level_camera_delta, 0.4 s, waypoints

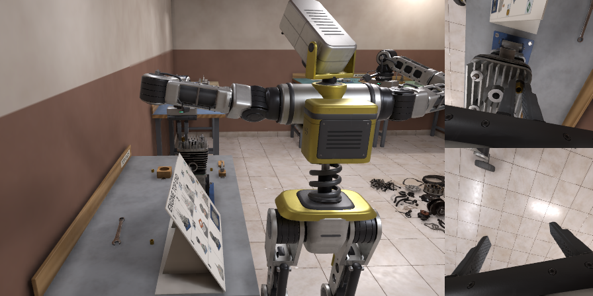R 653 290 1390, 0 100 1, -52 -1 86, 100. L -153 379 1271, 0 100 -1, -100 0 -4, 12. Base. Camera 1431, 0 32 95, 100 0 0

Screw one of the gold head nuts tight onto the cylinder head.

R500500500500501500500 L500500501500501500510 B500500500
